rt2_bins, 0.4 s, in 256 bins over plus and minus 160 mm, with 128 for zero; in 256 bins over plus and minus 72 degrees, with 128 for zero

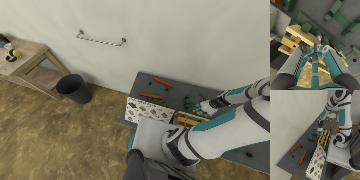R 361 -218 242, 1 1 -100, -33 -94 -1, 5, tips 0 -10 145, 10 -4 146, 6 9 146, -6 9 146, -9 -3 146. Base. Camera 5 205 950, 48 14 -86, 29 -96 0

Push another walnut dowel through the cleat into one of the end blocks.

0 103 63 143 128 128 128 200 128 128 128 128 128 128 128 128 128 128 128 128 128 128 128 128 128 128
